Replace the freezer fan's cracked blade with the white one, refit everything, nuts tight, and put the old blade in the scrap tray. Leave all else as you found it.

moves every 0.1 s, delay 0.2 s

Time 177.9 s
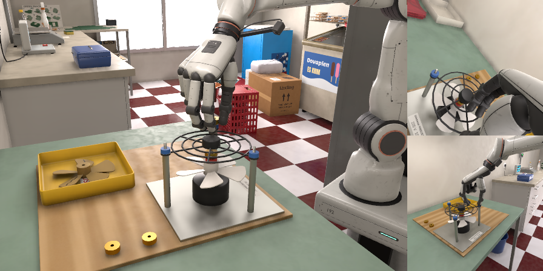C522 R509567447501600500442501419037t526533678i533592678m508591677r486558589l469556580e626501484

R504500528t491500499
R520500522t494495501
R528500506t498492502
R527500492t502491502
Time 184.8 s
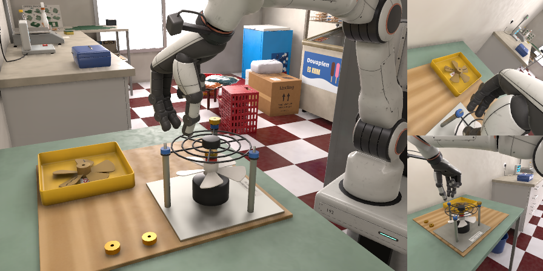C522 R490558416502600502429500570029t521541676i534592678m509592678r486557593l470556584e597510459

R486512471497464502500
R488520475497465502500
R490528479497466501500
R492534483497467501500
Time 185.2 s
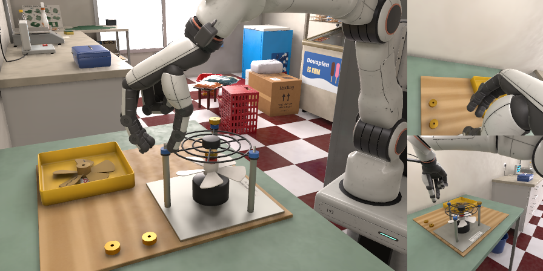C522 R483562401502600503403501524029t521541676i534592678m509592678r486558593l470556584e597510459

R494542487497469501500
R495547491497472501500
R497549494497475501500
R499546497497478501500
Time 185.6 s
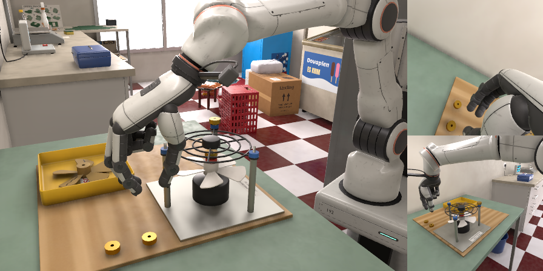C522 R479579394502600503403503476029t521541676i534592678m509592678r486558593l470556584e596510462

R500534500497482501500
R500522501498486501500
R500510502498492501500
hold
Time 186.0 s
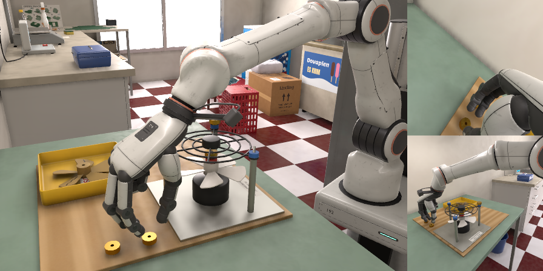C522 R479596392501600501415502447029t521541676i534592678m509592678r486558593l470556584e592511463

hold
R500498501
R500500501
R501505501
R501510501
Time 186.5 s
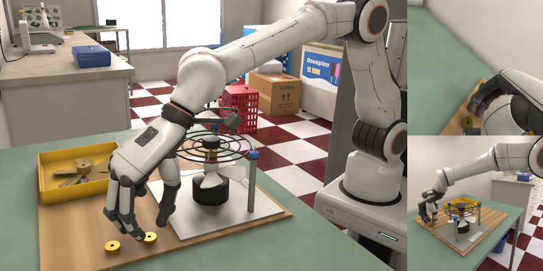C522 R479598392501600500418501443029t521541676i534592678m509592678r486558593l470556584e592511464

R501512501
R501511501t500501500i500498500m500497500
R501507501t500504500i500496500m500495500
Rm500495500
